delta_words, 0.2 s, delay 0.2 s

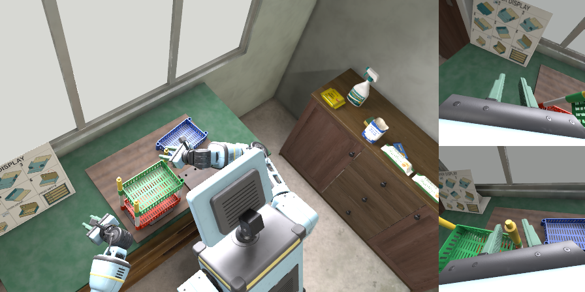R 0 1437 832, -73 56 39, 47 0 88, 42. L -272 1491 519, -67 57 47, 58 1 81, 30. Base. Camera 2545, 14 84 52, 99 -16 0

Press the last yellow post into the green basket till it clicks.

R right 1 up 33 away 1 tipaway 0 L down 1 B500500500
